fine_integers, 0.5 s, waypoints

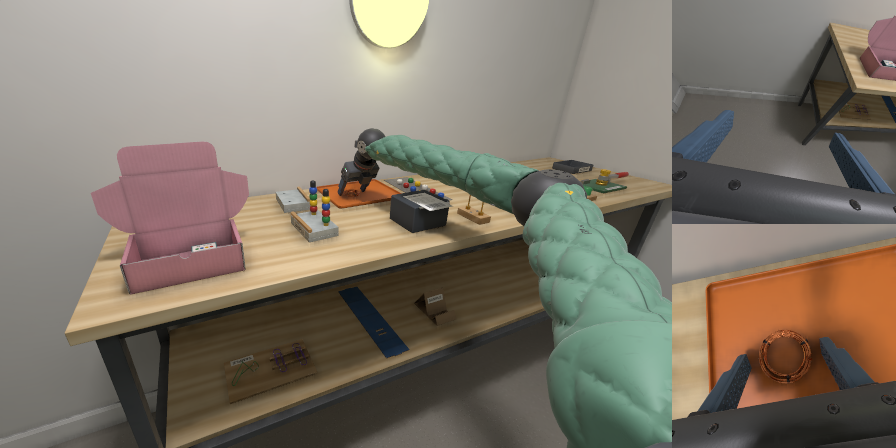R 1003 -679 23, 53 -5 -85, -10 -99 0, 80. L 461 509 235, 77 -26 -58, -32 -95 -1, 110. Base. Head -33 24. Camera 136 -50 386, 76 -49 -42, -54 -84 0
100296,-67907,2318,29900,-1568,8582,7957,46053,50901,23520,26347,-4410,13581,11000,0,0,0,-5745,4270

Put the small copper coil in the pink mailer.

100300,-67917,2324,29902,-1575,8570,7740,46058,50899,23504,26340,-4411,13594,11000,2,0,0,-5739,4271
